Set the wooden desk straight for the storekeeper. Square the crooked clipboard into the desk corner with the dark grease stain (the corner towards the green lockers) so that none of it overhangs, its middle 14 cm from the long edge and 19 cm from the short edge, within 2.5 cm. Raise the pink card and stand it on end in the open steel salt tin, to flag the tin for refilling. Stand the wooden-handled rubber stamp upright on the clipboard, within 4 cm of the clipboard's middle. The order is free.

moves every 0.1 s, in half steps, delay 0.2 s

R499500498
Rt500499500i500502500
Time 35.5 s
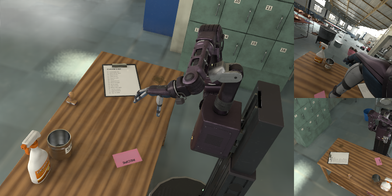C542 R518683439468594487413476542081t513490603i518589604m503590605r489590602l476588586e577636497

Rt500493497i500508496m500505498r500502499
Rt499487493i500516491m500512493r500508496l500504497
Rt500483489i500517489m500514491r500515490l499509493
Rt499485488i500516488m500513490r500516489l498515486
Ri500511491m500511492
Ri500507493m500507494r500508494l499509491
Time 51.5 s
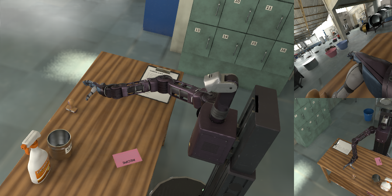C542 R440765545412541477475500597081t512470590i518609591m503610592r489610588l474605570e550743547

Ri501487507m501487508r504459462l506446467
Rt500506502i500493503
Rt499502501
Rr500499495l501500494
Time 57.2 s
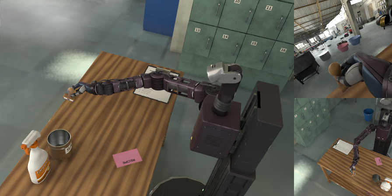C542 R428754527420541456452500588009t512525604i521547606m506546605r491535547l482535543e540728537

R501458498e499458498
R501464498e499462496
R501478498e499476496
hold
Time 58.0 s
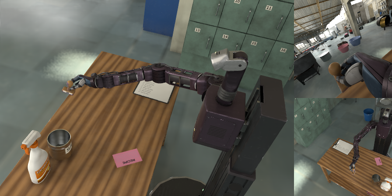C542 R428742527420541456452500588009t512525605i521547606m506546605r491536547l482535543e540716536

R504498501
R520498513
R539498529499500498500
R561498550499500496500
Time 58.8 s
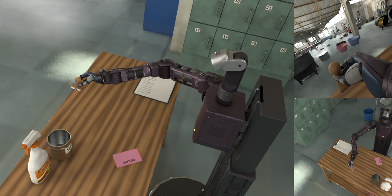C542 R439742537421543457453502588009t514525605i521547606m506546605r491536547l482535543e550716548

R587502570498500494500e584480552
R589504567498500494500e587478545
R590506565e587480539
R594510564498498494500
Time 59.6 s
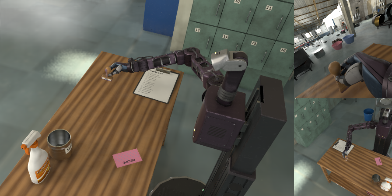C542 R476745565424547455452507588009t514525605i521547606m506546605r491536547l482535543e585708567

R596522549498500494500
R598524548
R592522541499498496500
R567518527
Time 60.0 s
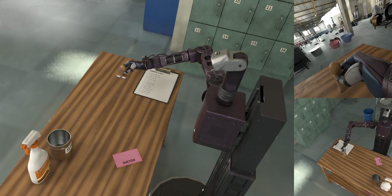C542 R495749576426550455453509588009t513525604i520547605m506546605r491536547l482535543e602704569

R540510516499500498500
R525510508
R522506506499500498500
R525508508
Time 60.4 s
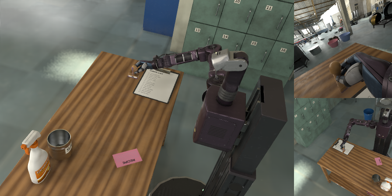C542 R509752583427551455453510588009t513525604i520547605m506546605r491536547l482535543e612702568

R525506508
R525508508499500498500
R524508506
R525508510501500498500
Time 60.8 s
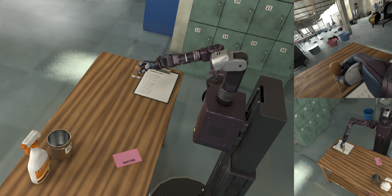C542 R514754585428552455453511588009t513525604i520547605m506546605r491536547l482535543e615701568

R528508511501500498500e514492498
R529508509
R529508509499498498500
R530508511499500498500
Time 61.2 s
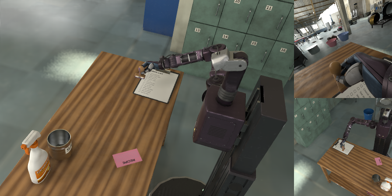C542 R520756588428553455453511588009t513525604i520547605m506546605r491536547l482535543e618700567

R530508511
R539512514499500498500
R565520526499500496500
R588528534499500496500
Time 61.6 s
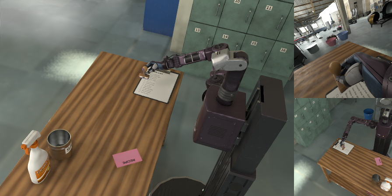C542 R526758590429554455453512588009t513525604i520547605m506546605r491536547l482535543e621698567

R593534537499500496500
R576540529501500496500
R542550516
R514552505
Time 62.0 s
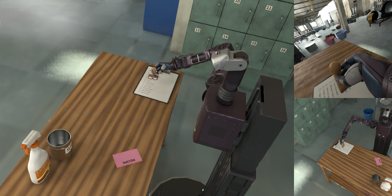C542 R542763597430555454454514588009t513525604i520547605m506546605r491536547l482535543e626696565

R500540500
R498524499t502518494i497489496e479510508
R499510496
hold
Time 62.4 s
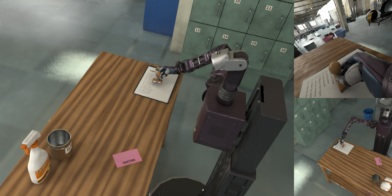C542 R548773599431556454454514588009t513525604i520547605m506546605r491536547l482535543e623699566

hold
R498500499e497502503
hold
Re497502503
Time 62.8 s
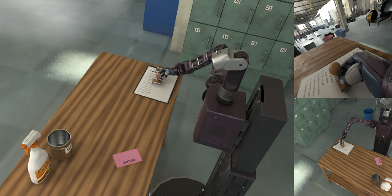C542 R548774599431556454454514588008t512525604i519546606m506546605r491536547l482535543e622699566

hold
Re497502503
hold
Re497502503
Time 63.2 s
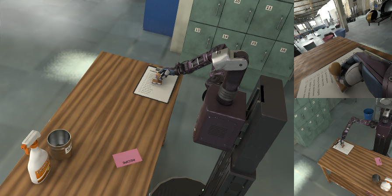C542 R548774599431556454454514588008t512525604i519546606m506546605r491536547l482535543e621699566

hold
hold
Re499502502
hold
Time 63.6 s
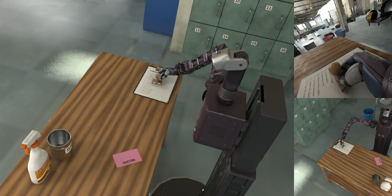C542 R548774599431556454454514588008t512525604i519546606m506546605r491536547l482535543e621699567

Rt503511497i499494498m499495498
Rt500502500i500499500m500499500
Rt500498500i500502500m500502500
Rt500496500i500504500m500504500
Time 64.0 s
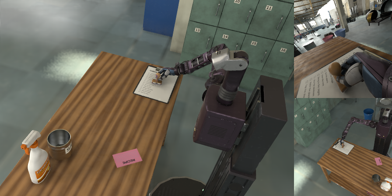C542 R548774599431556454454514588009t512525604i519546606m505546605r491536547l482535543e621699567

Rt500493500i501511500m500511500r500499501l500499501
Rt501482499i500522499m500521500r500498503l500500502
Rt501473500i499528500m500531500r500499505l500499503
Rt501472499i499531499m500530501l501498503
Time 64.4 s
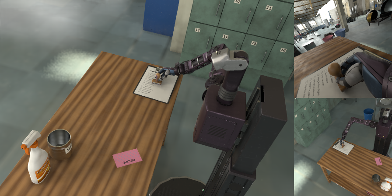C542 R548774599431556454454514588014t512522604i520549606m505549605r491536547l482535543e621699567

Rm500523500r500500502l501499504
Ri500511498r500500502l500500503
hold
Rr500500502l500500501
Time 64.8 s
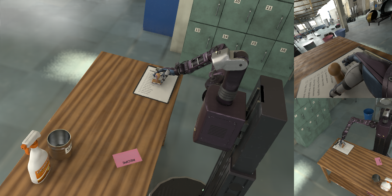C542 R548774599431556454454514588081t513492604i519586605m505585606r492534552l482533547e621699567

Rr500500502l500500501
hold
hold
Rr500500501
Rl501499500
hold
hold
Rl500500501
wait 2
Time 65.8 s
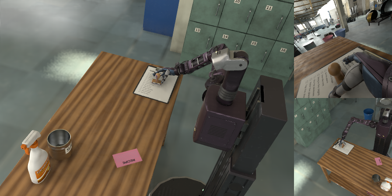C542 R548774599431556454454514588081t513489603i519589604m506589606r492534555l482533550e621699567

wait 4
R499498498
hold
hold
R499498498
R504494501
R517486510
R532472518
R542452526
R539430523501498502500
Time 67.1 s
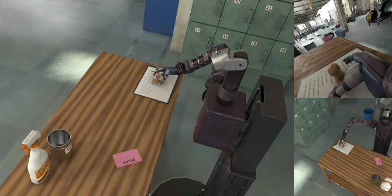C542 R549773600431556454454514588081t513489603i519589604m506589606r492534556l482533550e622698566

R523412508503492503500
R503416487505486505500
R482444463509476510500
R467474447514470513500
